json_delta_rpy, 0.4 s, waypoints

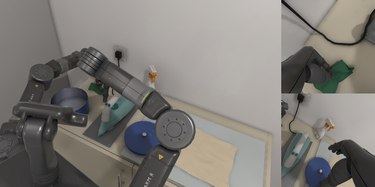R 430 82 298, 0 0 -100, 100 0 0, 96, tips 15 -12 123, 21 106 124, 4 106 125, -13 107 122, -28 104 102. L 640 410 6, -38 1 -92, -91 18 38, 0, tips 14 -38 126, 17 -51 125, 6 -45 63, -10 -43 56, -22 -42 51. Camera -12 -327 836, 62 41 -68, 58 -81 4

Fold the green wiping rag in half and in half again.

{"right": {"position": {"x": -0.1, "y": 0.0, "z": 0.1}}, "left": {"position": {"x": -4.4, "y": 8.6, "z": -0.8}, "rotation": {"roll": 3.5, "pitch": 0.8, "yaw": -14.5}, "thumb": {"thumb_x": 1.7, "thumb_y": -14.0, "thumb_z": -4.3}, "index": {"index_x": 1.8, "index_y": 11.2, "index_z": -4.0}, "middle": {"middle_x": 0.0, "middle_y": 0.2, "middle_z": 0.4}, "ring": {"ring_x": -0.3, "ring_y": 0.1, "ring_z": 0.5}, "little": {"little_x": 1.0, "little_y": 0.6, "little_z": 0.5}}}
